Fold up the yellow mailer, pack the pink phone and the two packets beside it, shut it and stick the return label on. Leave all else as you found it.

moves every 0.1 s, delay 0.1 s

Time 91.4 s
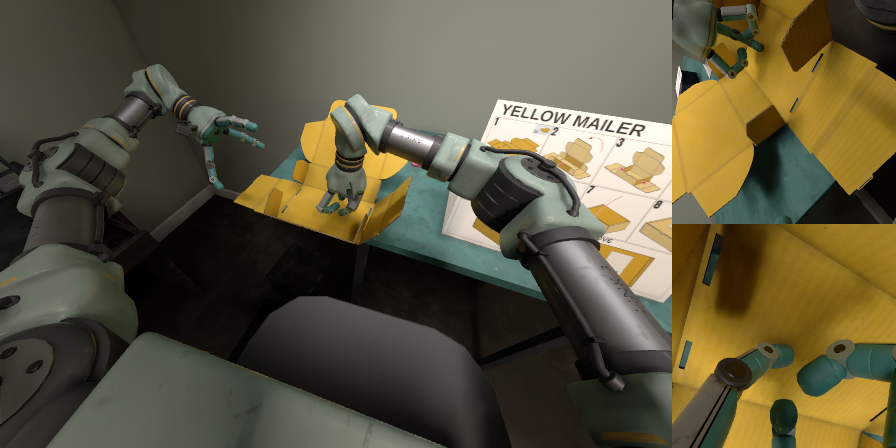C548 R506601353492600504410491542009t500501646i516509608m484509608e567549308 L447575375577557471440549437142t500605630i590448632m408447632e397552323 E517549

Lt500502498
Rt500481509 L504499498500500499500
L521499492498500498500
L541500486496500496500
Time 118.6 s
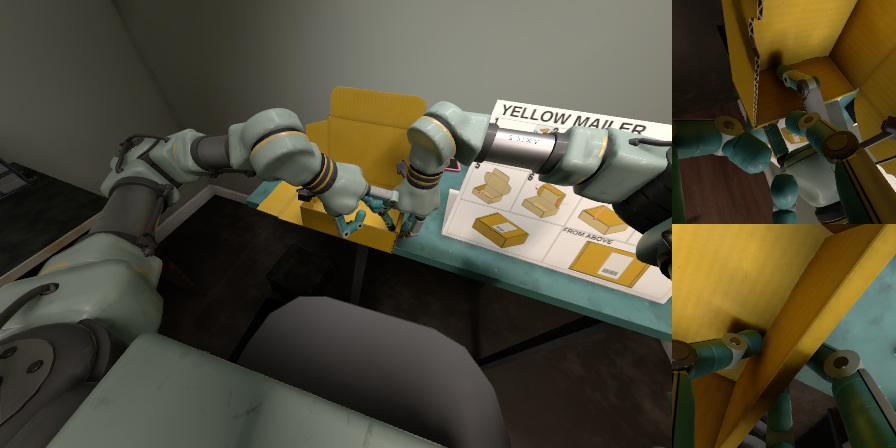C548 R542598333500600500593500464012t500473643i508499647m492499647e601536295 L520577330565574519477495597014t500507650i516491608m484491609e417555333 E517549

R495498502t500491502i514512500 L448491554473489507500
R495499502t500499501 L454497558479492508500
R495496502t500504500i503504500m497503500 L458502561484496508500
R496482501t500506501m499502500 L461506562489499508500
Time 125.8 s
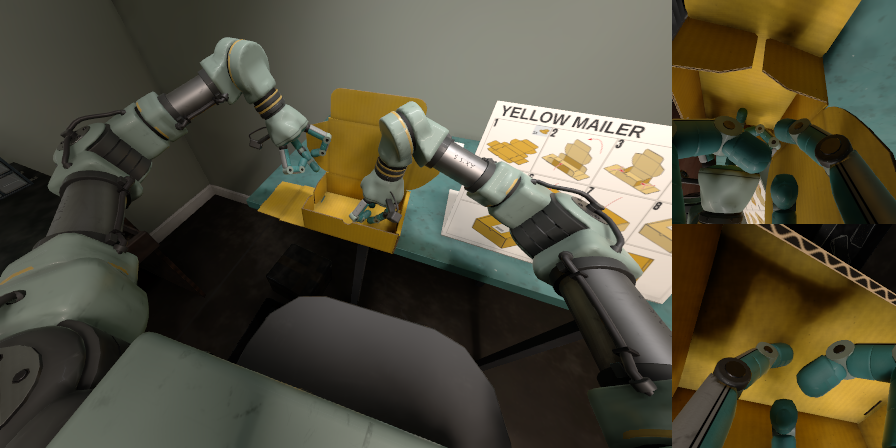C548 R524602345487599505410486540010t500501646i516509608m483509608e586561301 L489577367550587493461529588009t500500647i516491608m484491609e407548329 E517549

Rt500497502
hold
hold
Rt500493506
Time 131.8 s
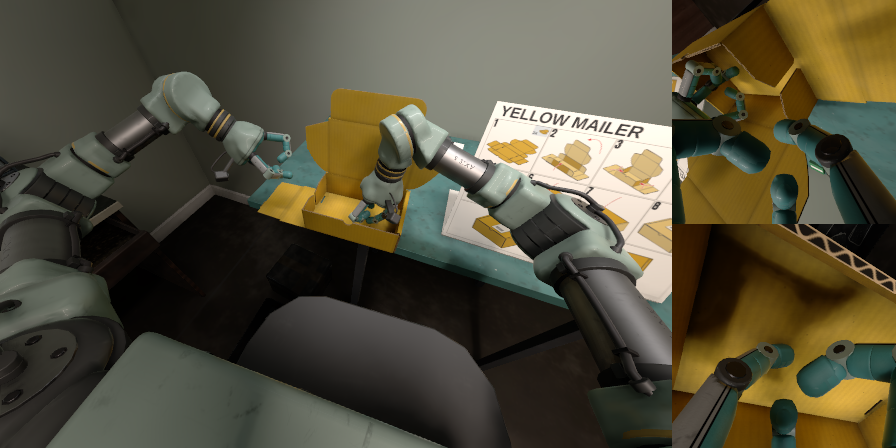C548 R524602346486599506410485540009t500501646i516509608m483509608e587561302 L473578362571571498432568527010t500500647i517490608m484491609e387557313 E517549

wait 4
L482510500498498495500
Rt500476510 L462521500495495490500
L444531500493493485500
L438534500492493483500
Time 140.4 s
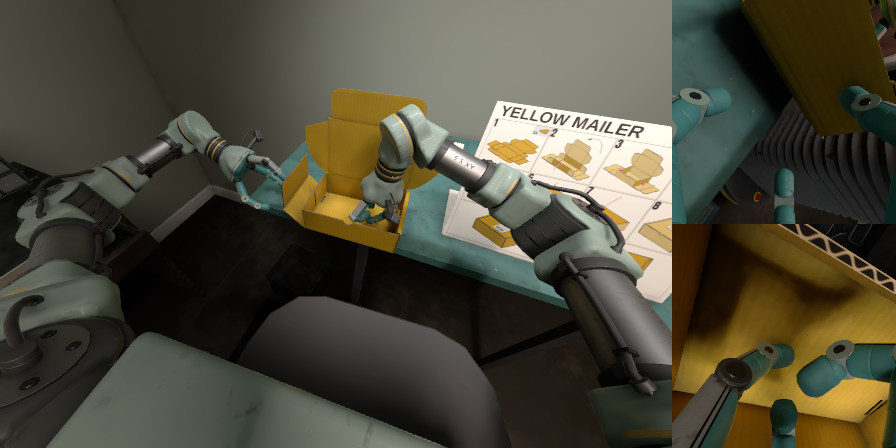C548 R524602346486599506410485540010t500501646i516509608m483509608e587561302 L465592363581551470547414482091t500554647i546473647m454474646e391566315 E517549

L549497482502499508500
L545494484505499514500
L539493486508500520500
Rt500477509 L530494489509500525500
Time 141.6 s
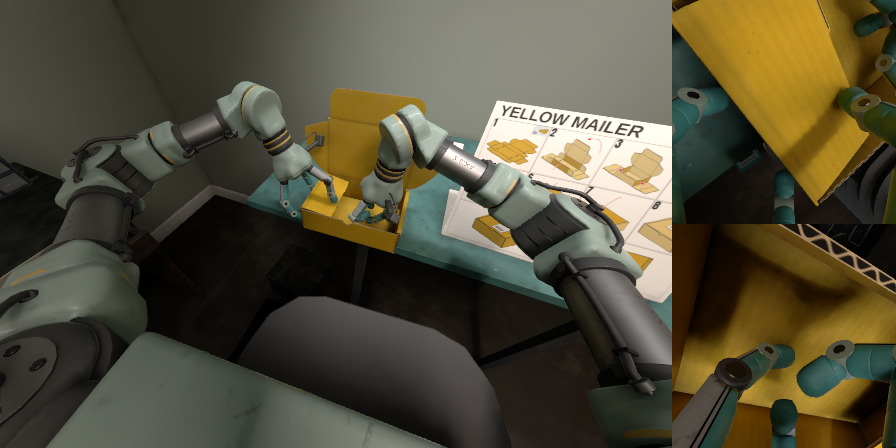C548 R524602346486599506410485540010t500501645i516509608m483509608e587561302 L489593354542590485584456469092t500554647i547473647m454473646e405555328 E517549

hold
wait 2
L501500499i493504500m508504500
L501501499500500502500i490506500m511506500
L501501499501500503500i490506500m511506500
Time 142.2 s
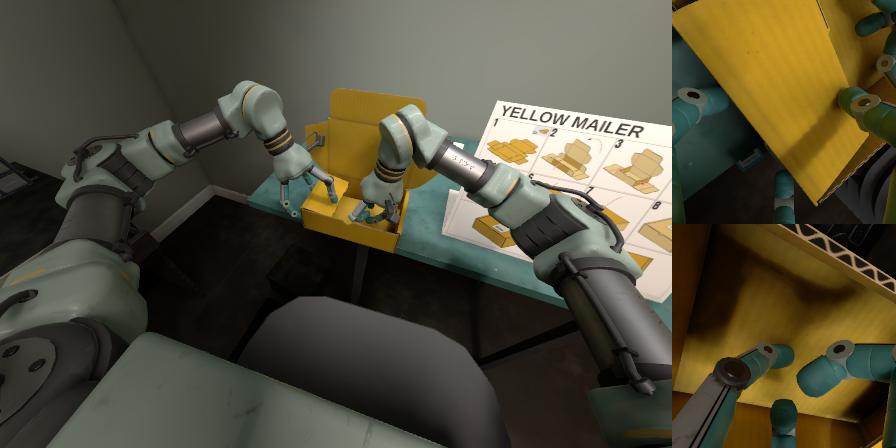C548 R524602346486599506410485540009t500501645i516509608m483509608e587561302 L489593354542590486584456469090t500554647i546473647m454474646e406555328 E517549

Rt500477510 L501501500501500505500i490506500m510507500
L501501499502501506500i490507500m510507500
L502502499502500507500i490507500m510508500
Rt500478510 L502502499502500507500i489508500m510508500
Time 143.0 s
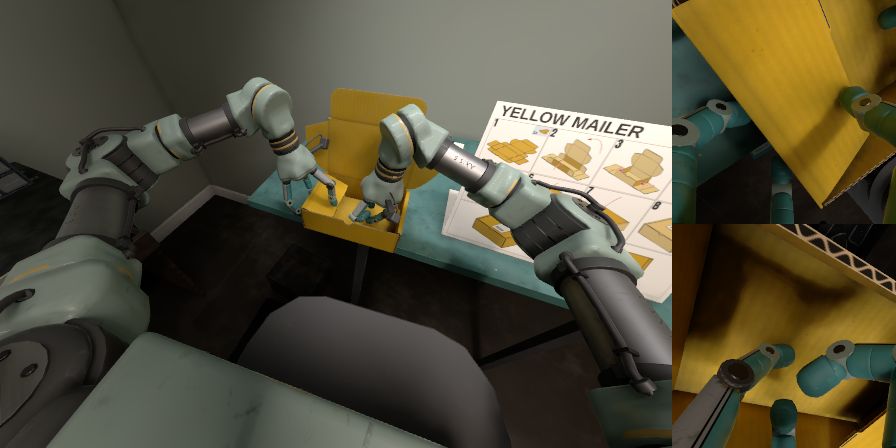C548 R524602346486599506410485540010t500501646i516509608m483509608e587561302 L488595354531595489589467468065t500555647i527481648m472481647e409552330 E517549

L503502499502500507500t500499500i488510499m511510499
L503503498502500507500i487511498m512510499
L503503498502500507500i492508498m512510498
Rt500477509 L503503498502501506500i492509498m508508498
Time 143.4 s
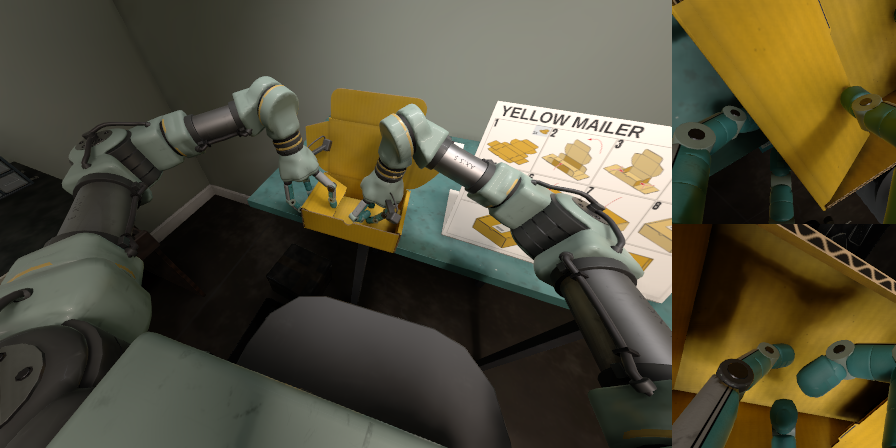C548 R524602346486599506410485540010t500501646i516509608m483509608e587561302 L488595354524597492591475467053t500555647i519485649m480485649e411550331 E517549

L503503498502501506500i495507497m504507497
L503503499502501507500t500493500i489510494m509510494
L502503499502500507500
L502502499502500507500t500493500m509509495
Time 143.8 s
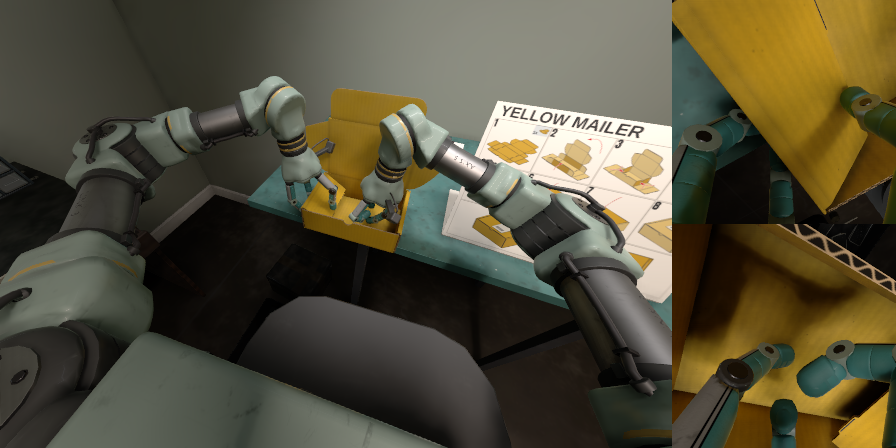C548 R524602346486599506410485540010t500501646i516509608m483509608e587561302 L487596355518598494592481466046t500554647i514488648m485488648e413548332 E517549

L502501498503500507500t500494500
Rt500477509 L502501498503500507500
L502500499503500507500t500495500i494508497m506507497
L502500499502500507500t500495500i493508497m507508497
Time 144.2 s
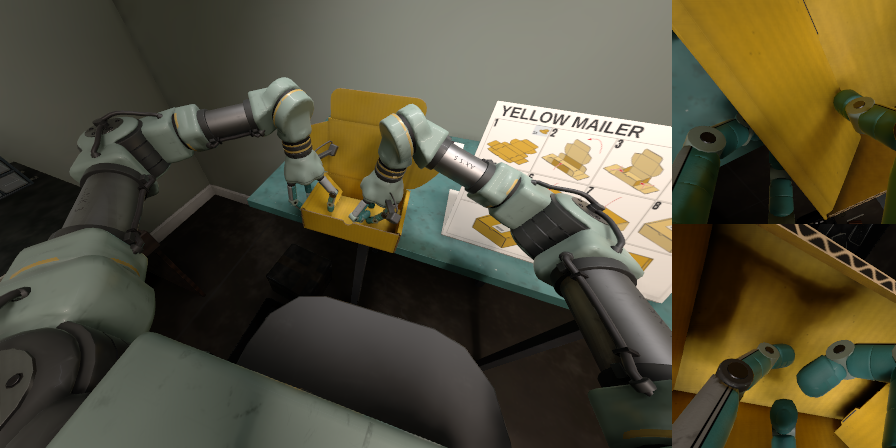C548 R524602346486599506410485540010t500501646i516509608m483509608e587561302 L487597355510599497594489466036t500550647i510490646m490490646e416546334 E517549

L502500499502501506500t500494499i492508496m507508496
Rt500476509 L502499499502501506500t500492499i491508495m508508496
L502499499502500505500t500491499i490509494m509509495
L502498499t500491499i490509494m510509495
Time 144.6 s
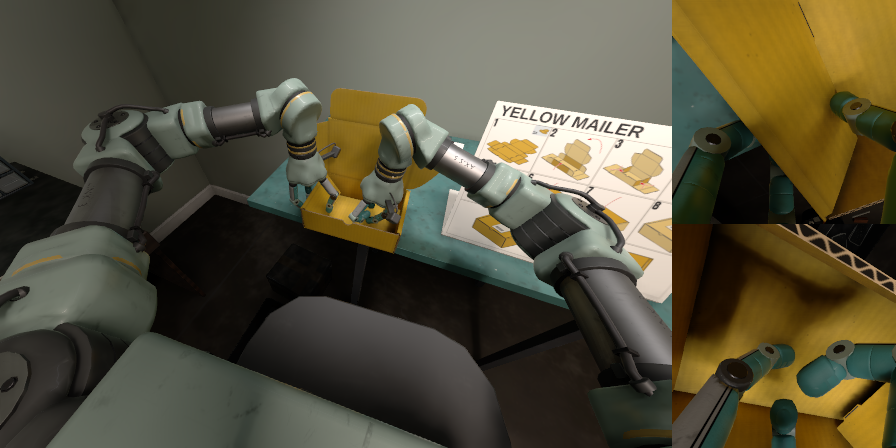C548 R524602346486599506410485540010t500501646i516509608m483509608e587561302 L486597355503600499594497466029t500547646i507493645m492493645e418544335 E517549

L501498499t500491498i488510493m512509493
Rt500477509 L501497499t500491498i486510492m514510492
Lt500490498i484510490m516510490
Lt500490498i483511489m516510490
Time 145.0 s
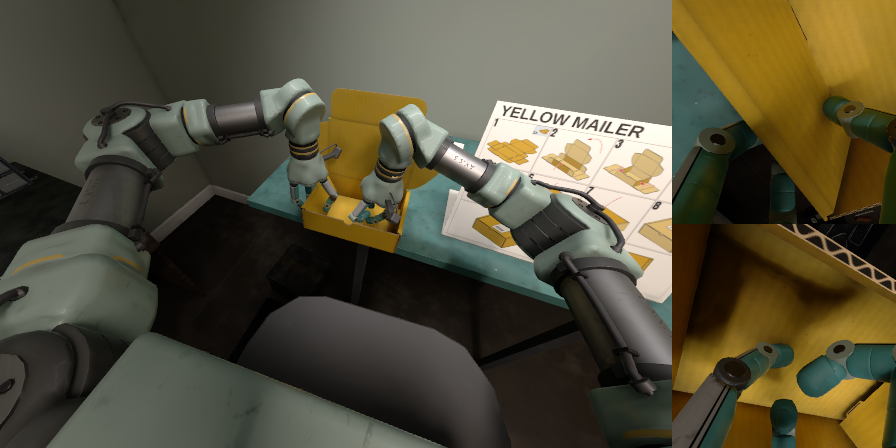C548 R524602346486599506410485540009t500500646i516509608m483509608e587561302 L486597355500600500594500466021t500540645i505496645m494495645e419543335 E517549

L501497499t500490498i482511488m518510489
Rt500479509 Lt500490498i480511488m519511488
L502497499500501500500t500490498i479511486m521511487
Rt500480509 Lt500489497i477512484m523511485
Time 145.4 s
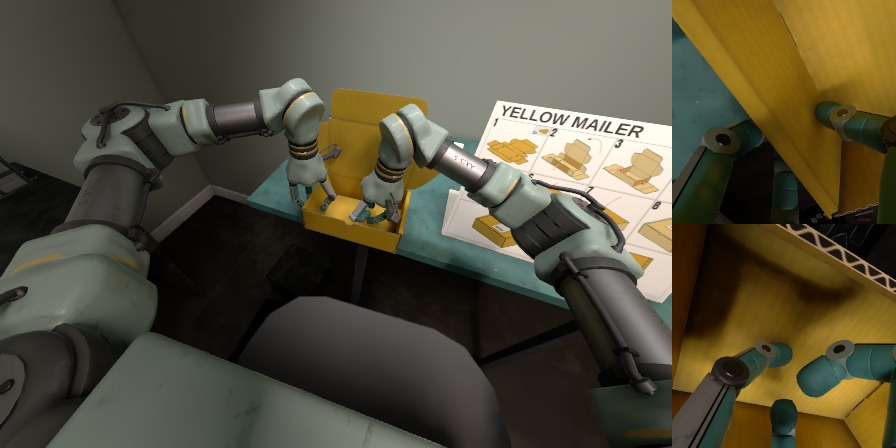C548 R524602346487599506410485540010t500499646i516509608m483509608e587561302 L486597355500600500594500466014t500534645i505499646m494499646e419543335 E517549

Lt500488497i475513483m524512484
Rt500481509 Lt500487496i474513482m525513482
Rt500482508 Lt500486496i473514480m527514480
Lt500484495i471515478m529514479
Li470515476m530515477
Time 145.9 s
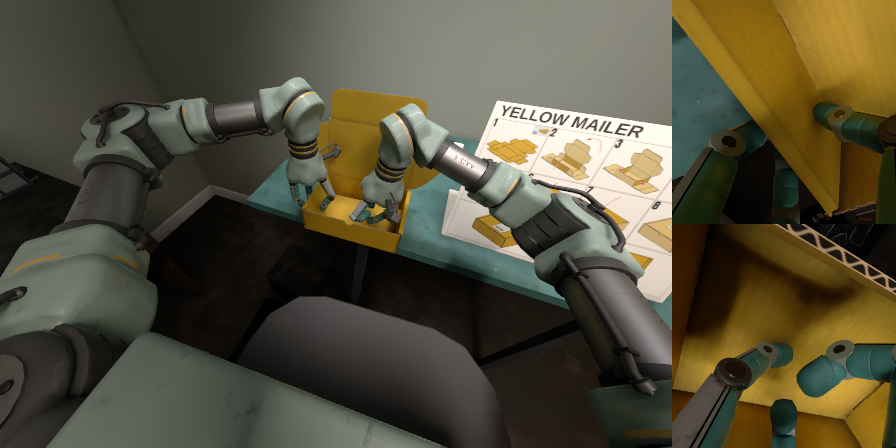C548 R524602346487599506410485540009t500500646i516509608m483509608e587561302 L486597355500600500594500466013t500533645i505499647m495499647e419543335 E517549

L503498499t500482494i469516475m531516476
Rt500482508 L503496499t500481494i468516474m532516474
L503495499t500481493i468517473m533517473
Lt500480492i467517471m534517471
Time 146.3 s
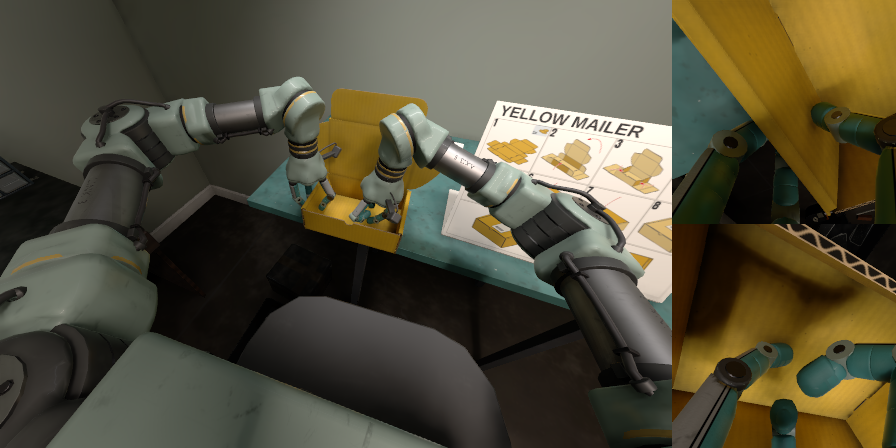C548 R524602346487599506410485540009t500500646i516509608m483509608e587561302 L486596355500600500594500466011t500531645i505499648m495499648e419542335 E517549

Rt500483508 Lt500480492i466518470m534518470
hold
Lt500480492
hold
Rt500483507
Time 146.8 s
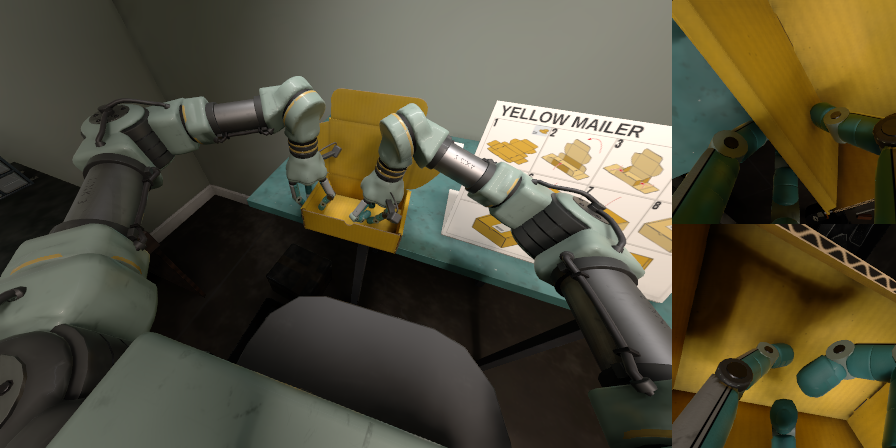C548 R524602346487599506410485540009t500500647i516509608m483509608e587561302 L486596355500600500594500466011t500531645i505499648m495499648e419542335 E517549

Lt500480492
hold
hold
hold
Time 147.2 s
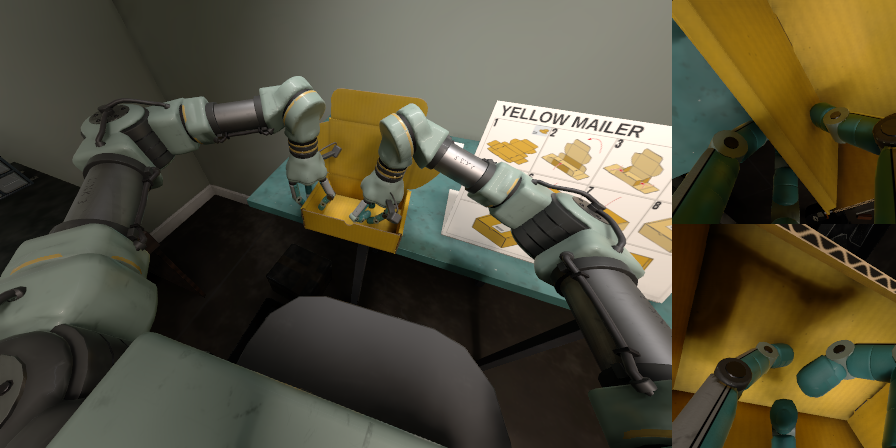C548 R524602346487599506410485540009t500500646i516509608m483509608e587561302 L486596355500600500594500466011t500531645i505499648m495499648e419542335 E517549

Rt500484507
hold
hold
hold
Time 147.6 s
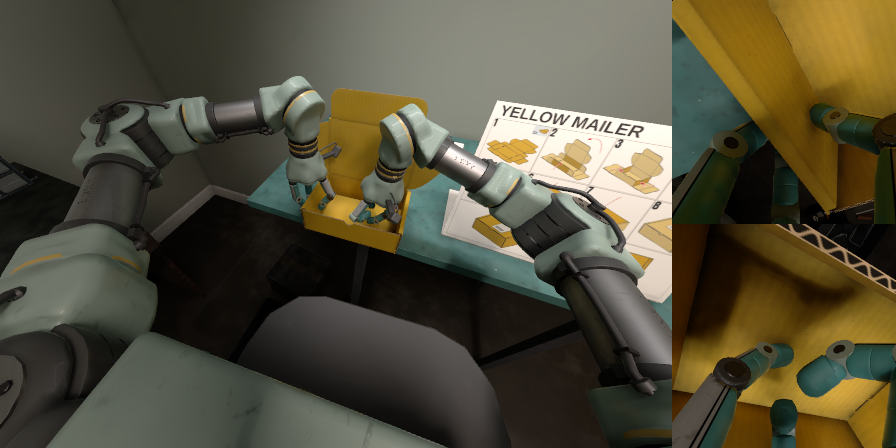C548 R524602346487599506410486540009t500500646i516509608m483509608e587561302 L486596355500600500594500466011t500530645i505499648m495499648e419542335 E517549

Rt500485507
hold
hold
Lt500481492
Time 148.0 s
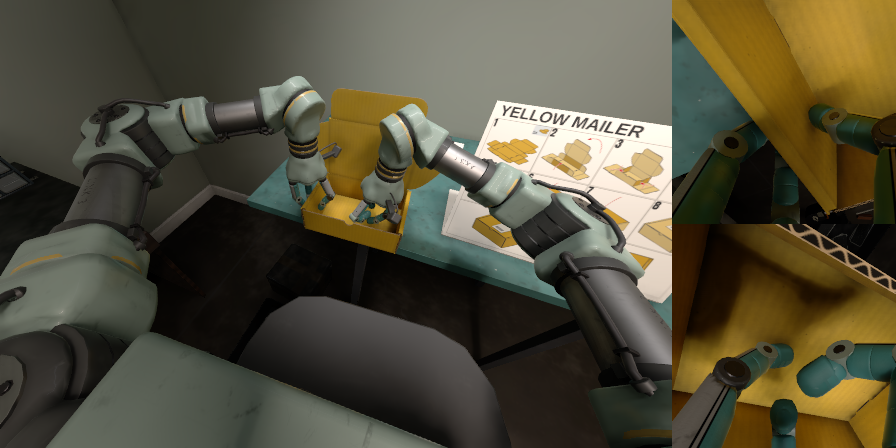C548 R524602346487599506410486540009t500500646i516509608m483509608e587561302 L486596355500600500594500466010t500529645i505499648m495499648e419542335 E517549

hold
Rt500486508
hold
hold
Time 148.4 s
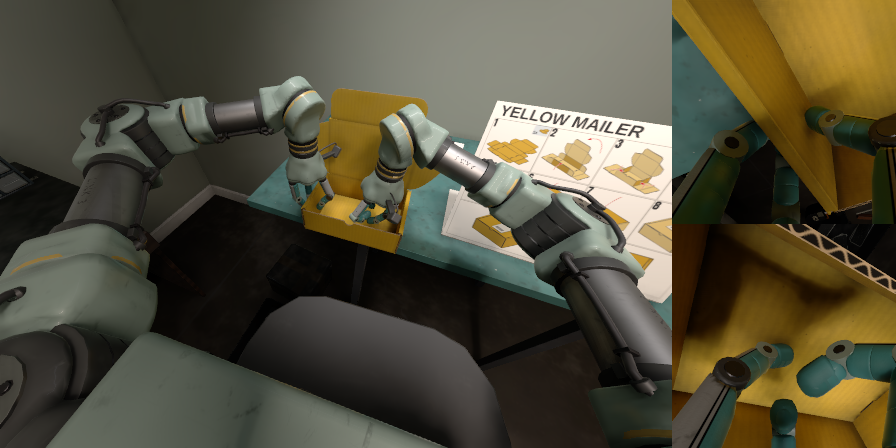C548 R524602346487599506410486540009t500500646i516509608m483509608e587561302 L485596355499600500594501466008t500526644i505500648m495500648e419542335 E517549

Rt500485507
hold
hold
hold
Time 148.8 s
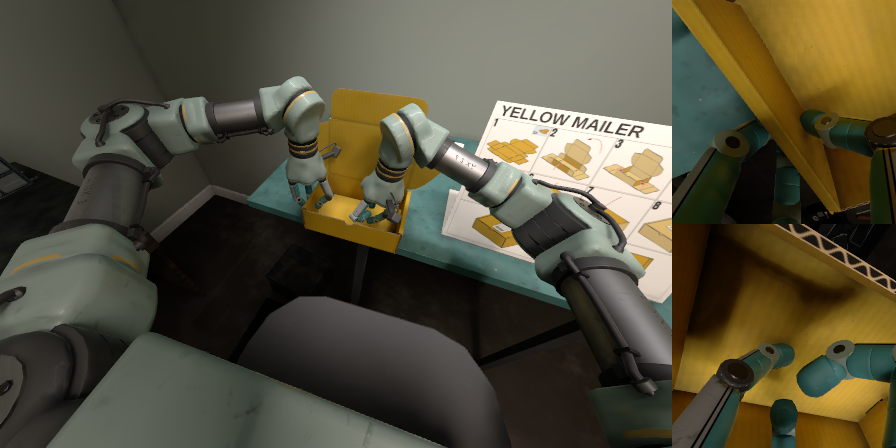C548 R524602346487599506410486540010t500501647i516509608m483509608e587561302 L485596355499600500594501466005t500522643i505501648m495501648e419542335 E517549

R500499499
R500489500501498499500
R503485503507492494500
R507485505516484489500t500488505
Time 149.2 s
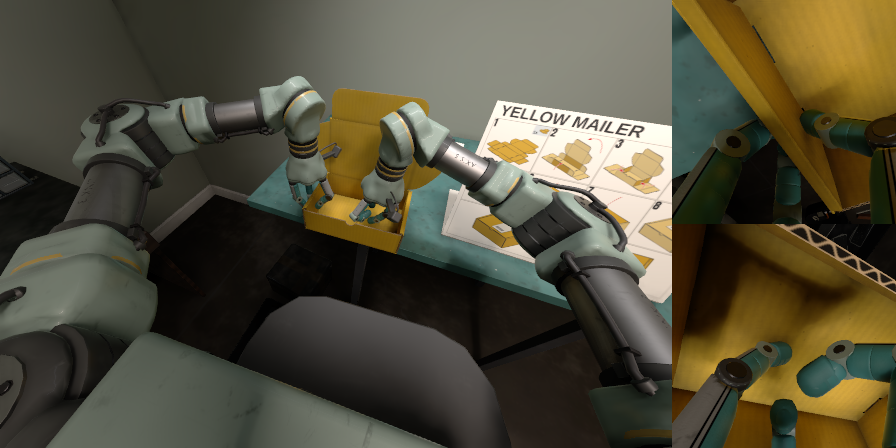C548 R524601346487599506409486540011t500496649i516509608m483509608e587560302 L486596355500600500594500466006t500523643i505503648m495503647e419542335 E517549

R510486507522478483500t500493502e507471500 Lt500486494
R511487509524475480500t500508497e508467499
R512488512523474478500t500512495e505460499
R514490516522473476500t500513494e502460499
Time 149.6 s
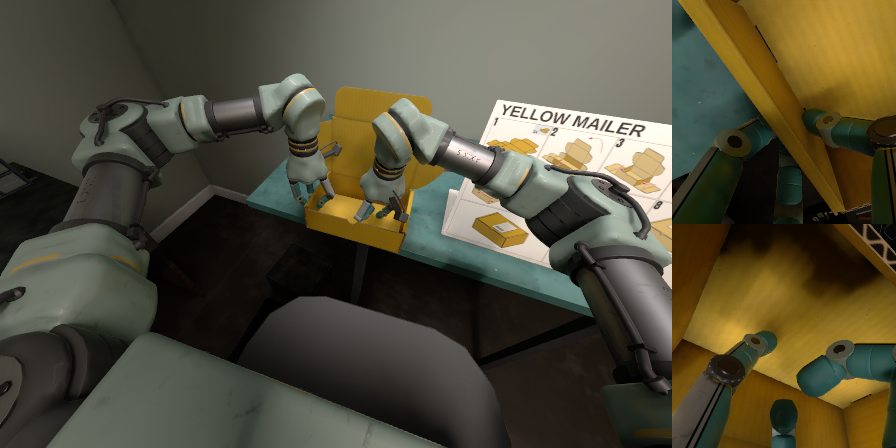C548 R526597348499597523402494520018t500486653i516509608m483509608e588552302 L486595354500600500594500466008t500524643i505503647m495504647e419542334 E517549

R516492521519473475500t500508496e499462499
R517494523515474476500e496465499
R513496518509481482500e497476499
R508497510e498485499
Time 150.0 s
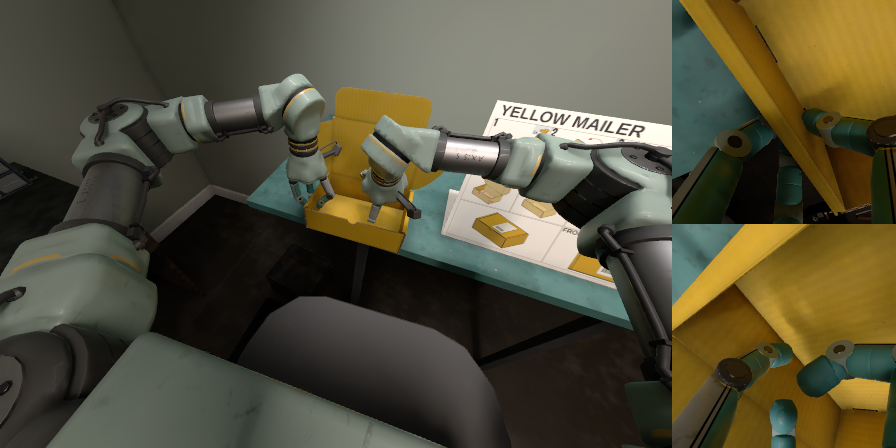C548 R532594355513588546402519492009t500500647i516509608m483509608e589539301 L486596355500600500594500466008t500524643i505504647m495504647e419542334 E517549

hold
hold
hold
hold
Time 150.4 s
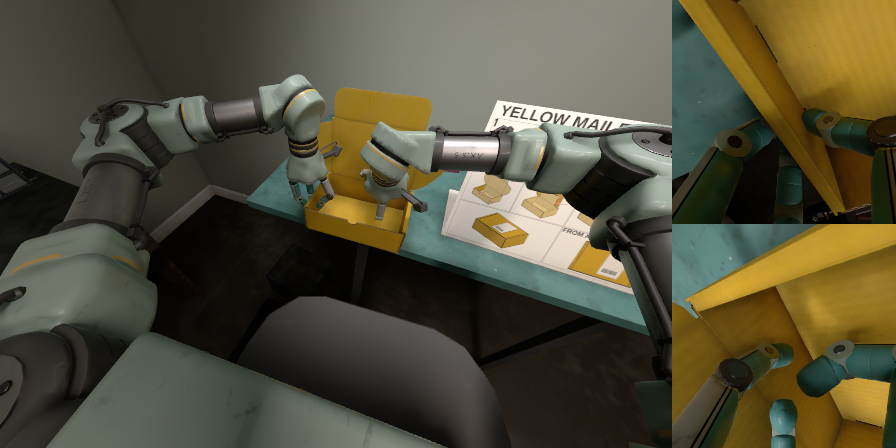C548 R534594358517585550406528483009t500500647i516509608m483509608e588535301 L486596354500600500594500466008t500524643i505504647m495504647e419542334 E517549

B503499505
B510495519
B519490536
B523487545
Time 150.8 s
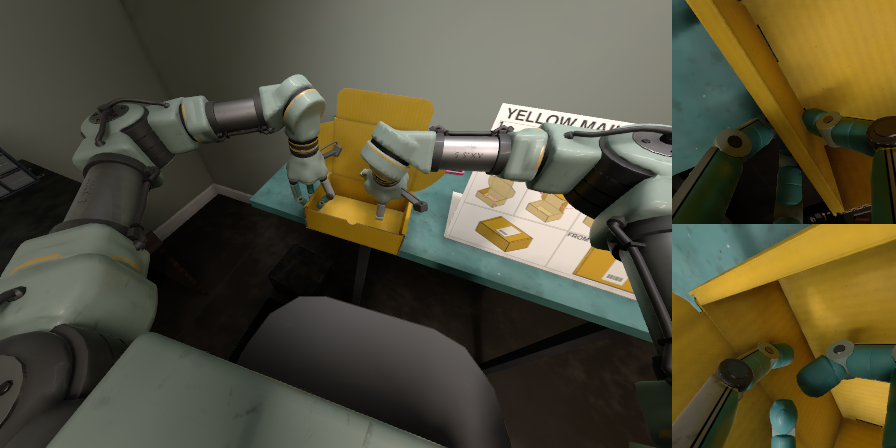C548 R534593359517585550406528484009t500500647i516509608m483509608e589535300 L486595355500600500594500465008t500524643i505504647m495504647e420542336 E517549

B521489540
B512494524
hold
hold
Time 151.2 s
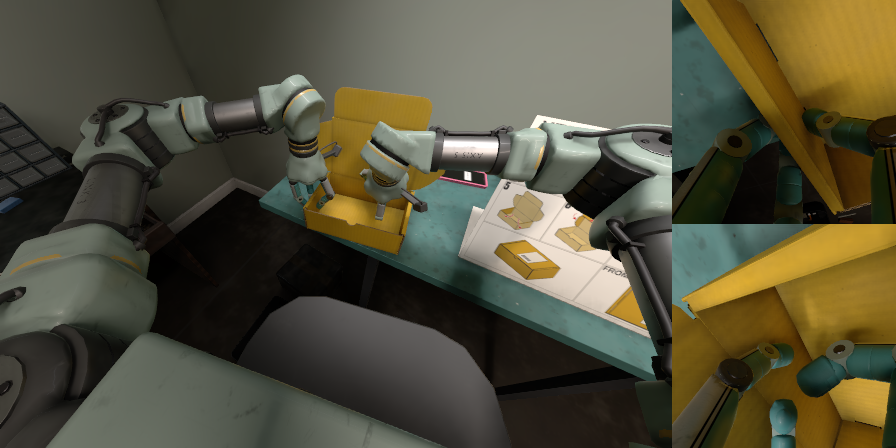C549 R533594358516585549405528484009t500500647i516509608m483509608e587535299 L485596354500600499594500465008t500524643i505504647m495504647e417542333 E517549

hold
hold
hold
hold
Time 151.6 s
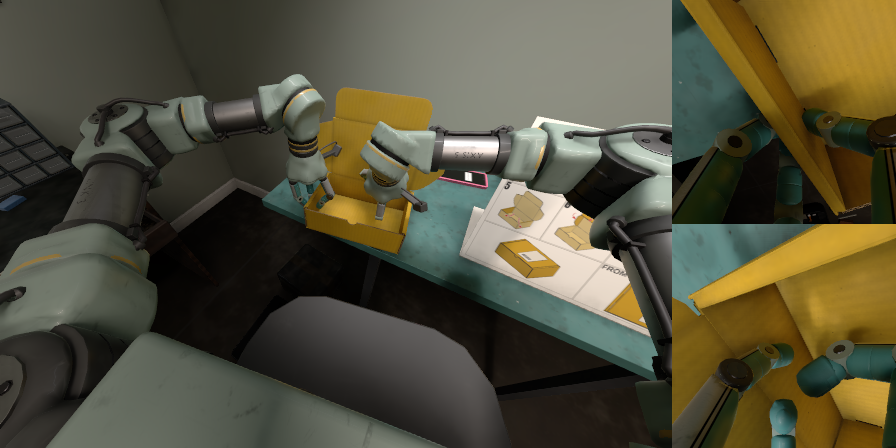C548 R534594358517585550405528484009t500500647i516509608m483509608e588535302 L486596355500600500594500465008t500524643i505504647m495504647e419542335 E517549

hold
hold
hold
hold
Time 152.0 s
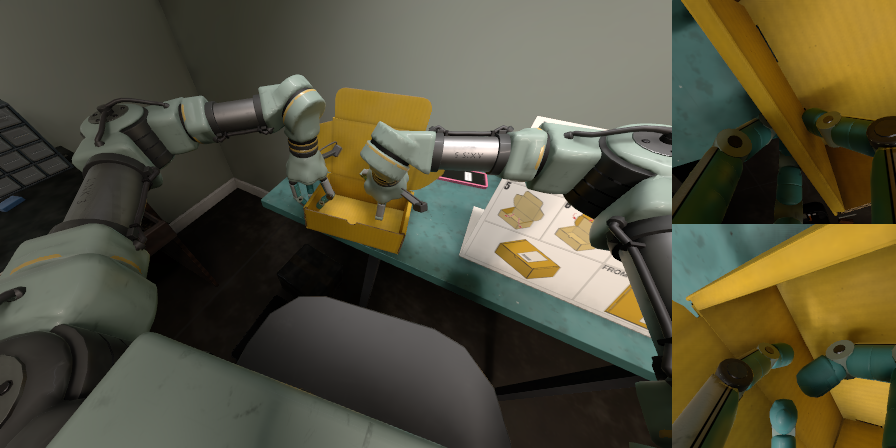C548 R534594358517585550405528484009t500500647i516509608m483509608e588535301 L486596354500600500594500465008t500524643i505504647m495504647e419542334 E517549

hold
R497499503 L497499503
R493499508 L493499507
R488498514500499500500 L488498512500499500500
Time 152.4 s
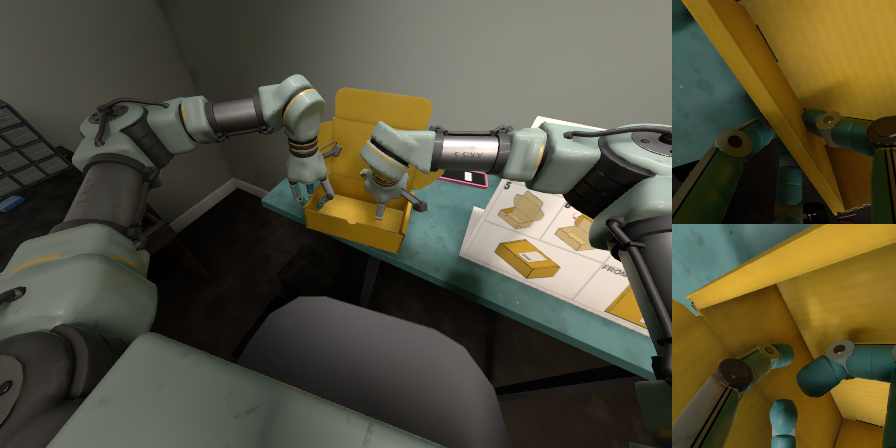C548 R533594359517585550405528484009t500500647i516509608m483509608e588535301 L485596355500600500594500465008t500524643i505504647m495504647e419542334 E517549

R485498518 L485498516500498500500
R482498522500498500500 L482498519
R480499525 L479498522500498500500
R478499526501498500500 L478498523
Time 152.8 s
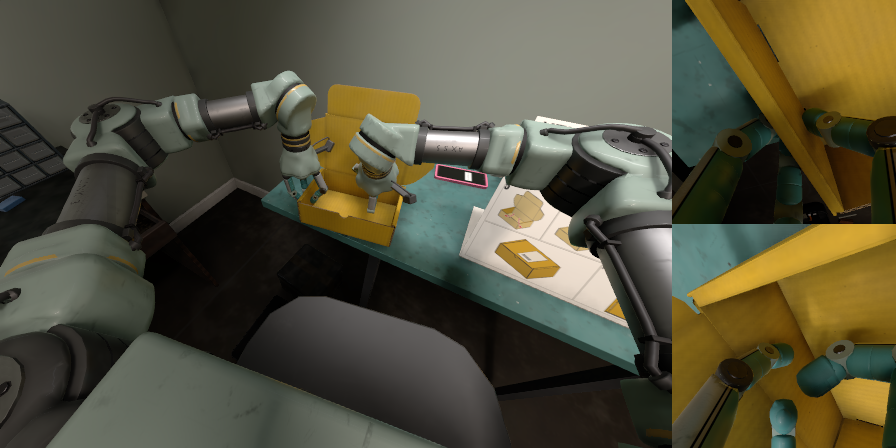C548 R528594365516585550406528482009t500500647i516509608m483509608e582536303 L481596360500600500594500467008t500524643i505504647m495504647e416541333 E517549

R478499526501498500500 L478498523501498500500
R479498525501498500500 L479498522501498500500
R481498523500498500500 L481498521
R484498520 L484498518
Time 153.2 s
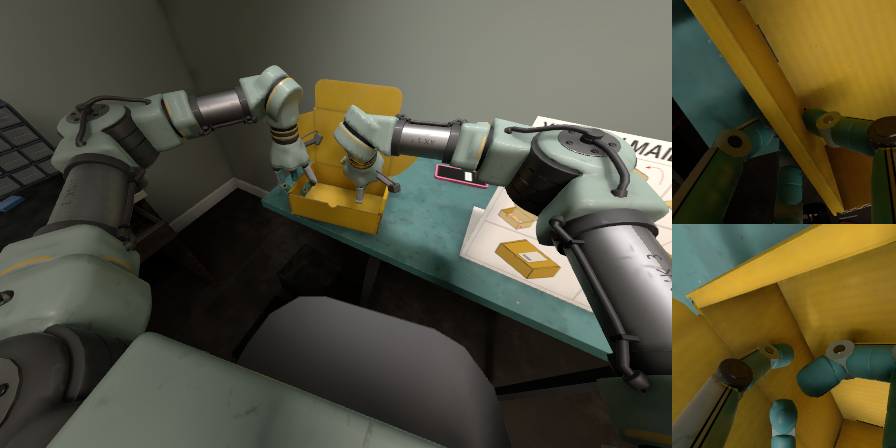C548 R521594373515585550406528481009t500500647i516509608m483509608e573538306 L474596368500600500595500469008t500524643i505504647m495504647e414541332 E517549

R487499515 L487499514500499500500
R492499509501499501500 L492498508
hold
hold
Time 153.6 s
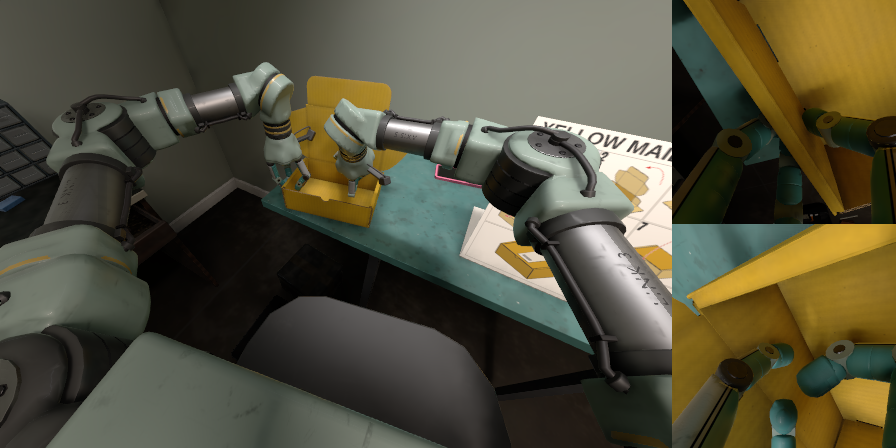C548 R517594379515585550406528479009t500500647i516509608m483509608e566539307 L470596373500600500595500470008t500524643i505504647m495504647e413540331 E517549

R501498499
hold
hold
hold
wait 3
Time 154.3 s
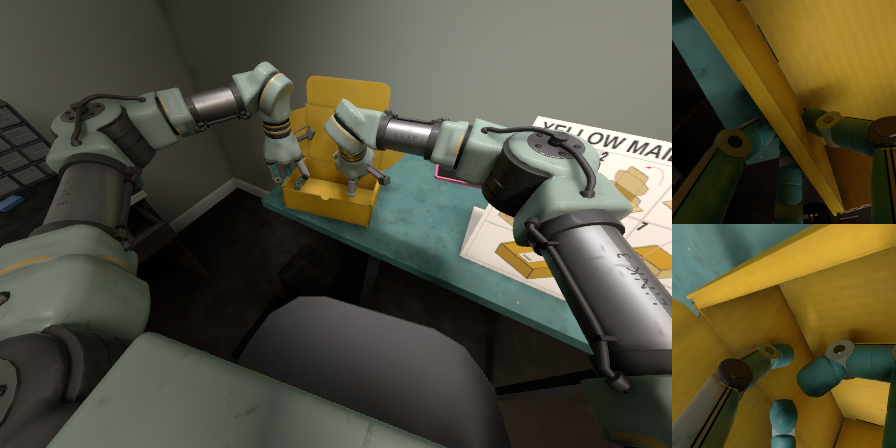C548 R517594379514585551406528479009t500500647i516509608m483509608e566539307 L470596373500600500595500470008t500524643i505504647m495504647e413540331 E517549

R493489482500497501500
R486478466501493503500
R481464454503487507500
R479457454504482509500
R470462460506479510500
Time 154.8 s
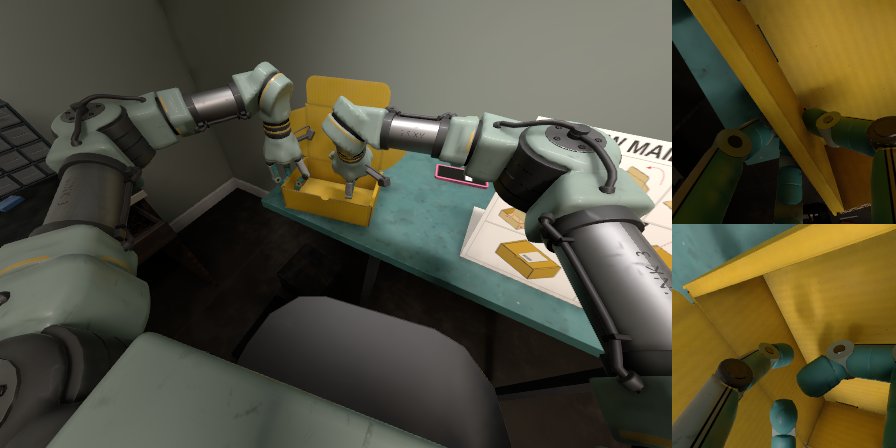C549 R513589372509585552407526474009t500500647i516509608m483509608e570536306 L470596373500600500595500470008t500524643i505504647m495504647e413540331 E517549

R458470467507478509500
R445482474509480507500
R439490479510482506500
R435495482511484505500 L500498499
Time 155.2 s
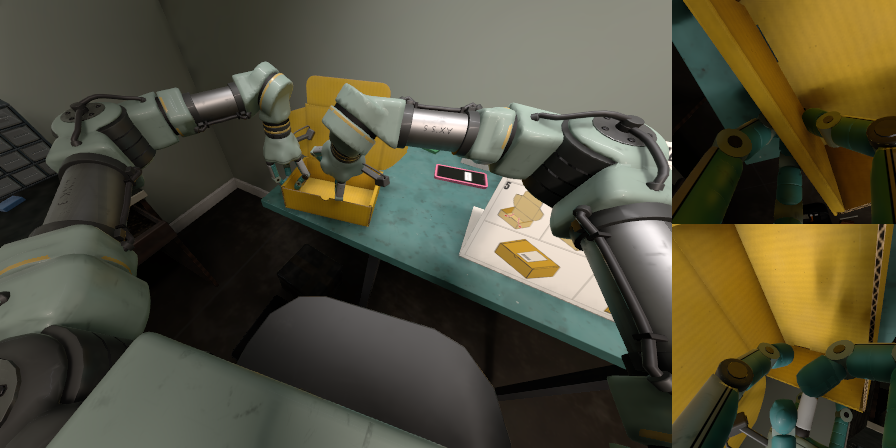C548 R501579361488580558413519455009t500500647i516509608m483509608e575533305 L469596373500600500595500470008t500524643i505504647m495504647e412540331 E517549

R436499487511485504500
R441505498508489503500 L501499499
R450512510506493502500e459515505 L501500499
R465518514e468511503 L501502499
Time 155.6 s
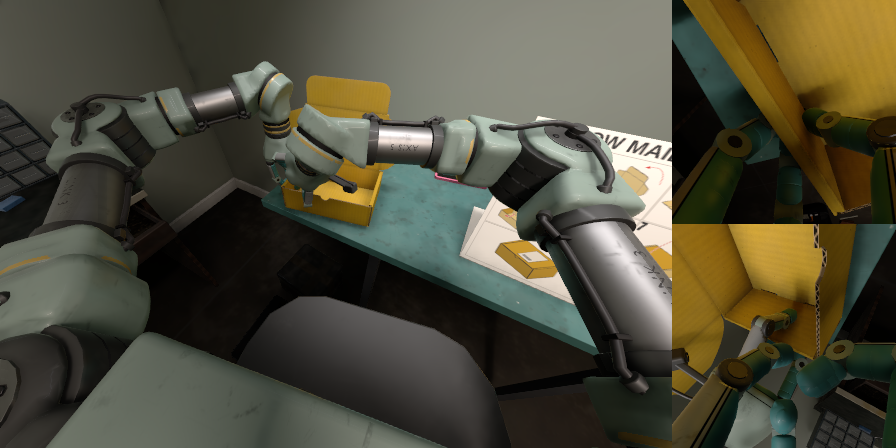C548 R481578357475573564420521443009t500500647i516509608m483509608e565537307 L470596373500600500595500470008t500524643i505504647m495504647e413540331 E517549

R480520511e481508501 L500502499
R492515505 L501501498
hold
hold
